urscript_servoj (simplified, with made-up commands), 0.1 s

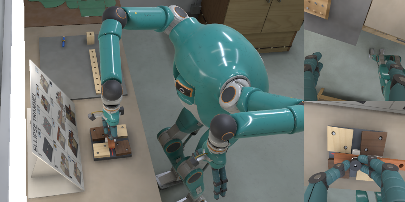R joints 141 27 -105 77 121 -71 167, 505 77 70, 0 0 -100, -11 -99 0, 16, tips 0 -17 145, 12 15 146, -12 18 147. L joints 68 132 -30 107 -53 95 -78, 353 463 238, 0 0 -100, 0 -100 0, 126, tips 0 75 145, 12 -74 147, -12 -74 147. Torso joints 377. Base. Camera 929 986 1339, -37 -57 -73, -89 46 9
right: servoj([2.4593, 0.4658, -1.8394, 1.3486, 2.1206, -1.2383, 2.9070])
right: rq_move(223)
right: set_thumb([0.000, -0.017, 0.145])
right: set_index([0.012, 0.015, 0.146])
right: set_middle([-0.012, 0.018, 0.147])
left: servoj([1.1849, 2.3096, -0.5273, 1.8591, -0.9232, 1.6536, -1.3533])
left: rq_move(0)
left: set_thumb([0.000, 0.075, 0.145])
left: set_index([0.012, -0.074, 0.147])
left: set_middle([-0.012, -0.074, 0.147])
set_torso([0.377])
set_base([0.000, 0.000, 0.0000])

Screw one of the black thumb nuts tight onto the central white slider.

right: servoj([2.4583, 0.4654, -1.8396, 1.3501, 2.1192, -1.2368, 2.9035])
right: rq_move(221)
right: set_thumb([0.000, -0.018, 0.145])
right: set_index([0.012, 0.017, 0.146])
right: set_middle([-0.012, 0.020, 0.147])
set_base([0.000, 0.000, -0.0001])
